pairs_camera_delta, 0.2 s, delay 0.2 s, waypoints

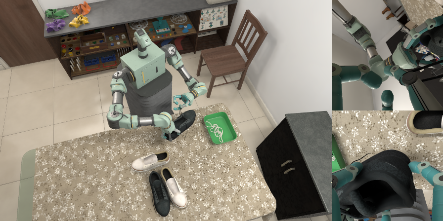R 29 145 1453, 18 38 91, -94 -21 27, 91, tips 0 -57 146, 46 22 147, -47 23 146. L 61 -15 1387, -75 57 -35, 15 65 74, 9, tips 0 1 147, 16 -9 109, -16 -10 109. Base. Camera 1564, -1 -52 -85

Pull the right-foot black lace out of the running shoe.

R: position x=+0 y=+1 z=+0 rotation rx=-0.5 ry=+0.0 rz=+0.4 grip=-15 thumb thumb_x=-1 thumb_y=+30 thumb_z=-4 index index_x=-20 index_y=-12 index_z=-3 middle middle_x=+28 middle_y=-25 middle_z=-9 | L: position x=-8 y=-19 z=-8 rotation rx=+0.3 ry=-0.1 rz=+0.1 grip=+1 thumb thumb_x=+0 thumb_y=-3 thumb_z=-1 index index_x=+0 index_y=+0 index_z=+0 middle middle_x=+0 middle_y=+0 middle_z=+0 | base forward=+0 left=-1 turn_left=+0.0
